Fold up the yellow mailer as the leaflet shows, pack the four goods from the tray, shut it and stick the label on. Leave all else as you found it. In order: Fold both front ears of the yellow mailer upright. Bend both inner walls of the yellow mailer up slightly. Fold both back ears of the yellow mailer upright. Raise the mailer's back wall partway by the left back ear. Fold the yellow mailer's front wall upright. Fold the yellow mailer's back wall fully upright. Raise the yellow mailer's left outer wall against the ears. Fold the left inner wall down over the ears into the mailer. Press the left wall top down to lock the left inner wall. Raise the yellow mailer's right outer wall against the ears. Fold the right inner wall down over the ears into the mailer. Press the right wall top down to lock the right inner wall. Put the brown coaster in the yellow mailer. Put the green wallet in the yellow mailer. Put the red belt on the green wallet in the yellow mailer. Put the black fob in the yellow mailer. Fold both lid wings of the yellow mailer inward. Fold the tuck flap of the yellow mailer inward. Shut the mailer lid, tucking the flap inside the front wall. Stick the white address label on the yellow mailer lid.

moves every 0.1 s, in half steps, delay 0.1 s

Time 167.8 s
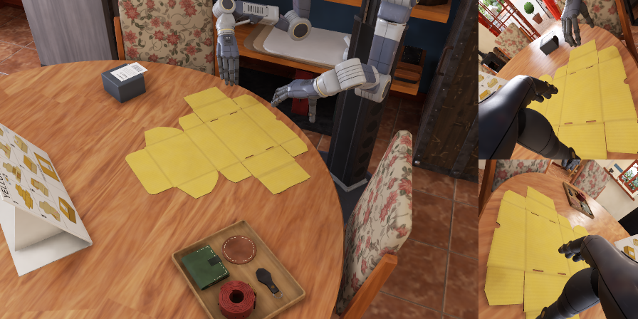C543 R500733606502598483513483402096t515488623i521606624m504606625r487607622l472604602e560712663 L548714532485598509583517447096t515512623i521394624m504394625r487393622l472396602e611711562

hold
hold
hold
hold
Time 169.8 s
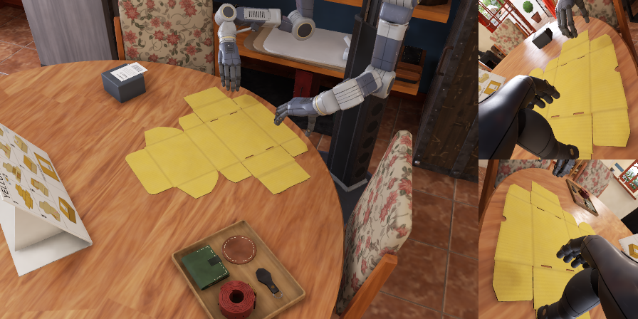C543 R501741607502598483513483402079t515500624i521594625m504595625r488592622l473594607e563712663 L549731534485598509583517447077t515498625i521406625m504406625r488408622l473406607e616712569

R506512502t500505500i500496500m500495500 L506528502t500497500i500504500m500505500
R503512503i500495500m500495500r500495500l500497501 L503528503t500497500i500505500m500505500r500505500l500503501
R503514503t500504500i500495500m500495500l500496501 L503528503t500497500i500505500m500505500l500504501
R503514503t500504500i500495500m500495500r500495500l500495500 L503528503t500497500i500505500m500505500r500505500l500505500
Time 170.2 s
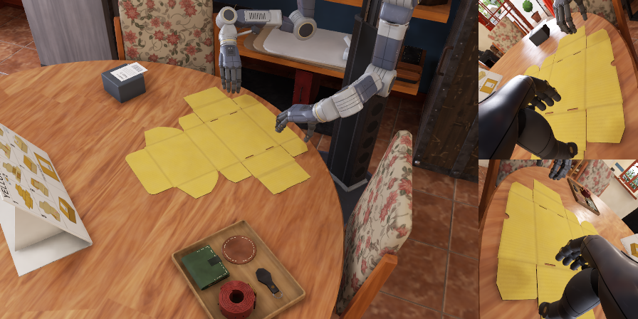C543 R502744608502598483513483402068t515505624i521588625m504588625r488587622l472590609e565712663 L549737534485598509583517447067t515494625i521412625m504412625r488413622l472410609e618712572

R504512501t500504500i500495500m500495500l500495500 L504526501t500497500i500505500m500505500r500504500l500505500
R504512501t500504500i500495500m500495500r500495500l500496500 L505526504t500496500i500505500m500505500r500505500l500504500
R505512504t500504500i500495500m500495500l500497500 L505528504i500505500m500505500l500503500
R505512504t500504500i500495500m500495500r500495500l500495500 L503528503t500496500i500505500m500505500r500505500l500505500
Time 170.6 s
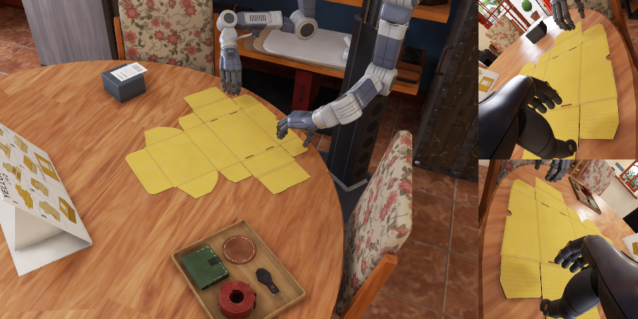C543 R502747608502598483513483402057t515510624i521581625m504582625r488581622l472584609e566712664 L550744534485598509583517447057t515490625i521419625m504418625r488419622l472416609e619712573

R503514503t500504500i500496500m500495500 L504526501t500496500i500504500m500504500
R504516501t500504500i500496500m500496500r500497500l500497500 L504528501t500496500i500504500m500504500r500503500l500503500
R502520501t500504500i500498500 L503530503t500496500i500502500m500502500
R502522501t500502500 L501530502t500496500
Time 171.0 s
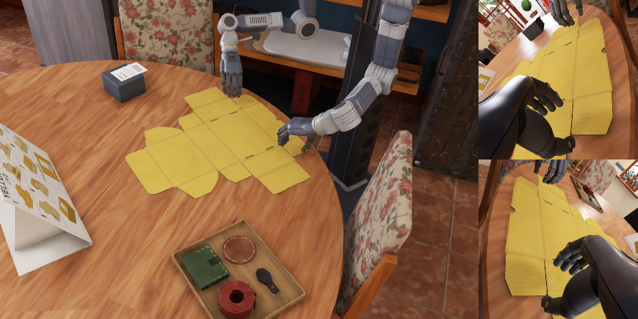C543 R503751608502598483513483402047t515514624i521576625m504577625r488577622l472579609e567712664 L551750534485598509583517447047t515486625i521424625m504424625r488423622l472421609e620712575

R501526502t500508499i500495499m500497499 L501528502t500494499i500504499m500502499
R501526502t500502500i501500500m500499500 L502526501t500498500i501500500m499500500
R502520501i500501500 L502520501i500499500
R502512501m500501500 L502512501
